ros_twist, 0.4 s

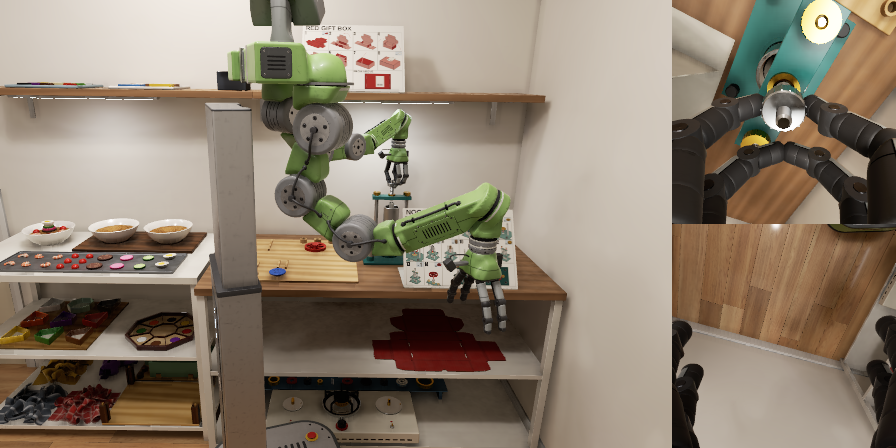R 379 -423 1014, 0 0 -100, 0 100 0, 126, tips 18 -74 147, 18 74 147, -18 74 147, -18 -74 147. L 600 473 1104, -1 0 -100, -13 99 0, 23, tips 19 19 146, 18 -20 146, -18 -5 140, -18 5 140. Base. Camera -233 -1229 1522, 31 90 -30, 95 -32 1

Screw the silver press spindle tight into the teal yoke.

right_twist: {linear: {x: 0.000, y: 0.000, z: 0.000}, angular: {x: 0.00, y: 0.00, z: 0.00}}
right_gripper: {position: 0.126}
right_thumb: {thumb_x: 0.000, thumb_y: 0.000, thumb_z: 0.000}
right_index: {index_x: 0.000, index_y: 0.000, index_z: 0.000}
right_middle: {middle_x: 0.000, middle_y: 0.000, middle_z: 0.000}
right_ring: {ring_x: 0.000, ring_y: 0.000, ring_z: 0.000}
left_twist: {linear: {x: -0.013, y: -0.034, z: -0.002}, angular: {x: -0.02, y: 0.01, z: -2.09}}
left_gripper: {position: 0.009}
left_thumb: {thumb_x: 0.000, thumb_y: 0.000, thumb_z: 0.000}
left_index: {index_x: 0.000, index_y: 0.000, index_z: 0.000}
left_middle: {middle_x: 0.000, middle_y: 0.000, middle_z: 0.000}
left_ring: {ring_x: 0.000, ring_y: 0.000, ring_z: 0.000}
cmd_vel: {linear: {x: 0.000, y: 0.000}, angular: {z: 0.000}}
